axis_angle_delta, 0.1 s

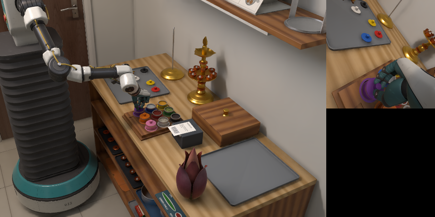R 409 -500 860, 0 0 -100, 85 53 0, 7, tips 15 34 124, 24 56 125, 6 54 124, -10 43 56, -22 42 51. Base. Camera -218 -1980 1924, 38 74 -56, 89 -45 2

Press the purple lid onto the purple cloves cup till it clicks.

position: 0.0 0.0 -0.2; rotation: 0.70 0.69 -0.21 0.1; gripper: 0.0; thumb: 0.0 0.1 -0.1; index: -0.1 0.0 -0.1; middle: 0.0 0.0 0.0; ring: 0.0 -0.1 0.0; little: 0.0 0.0 0.0
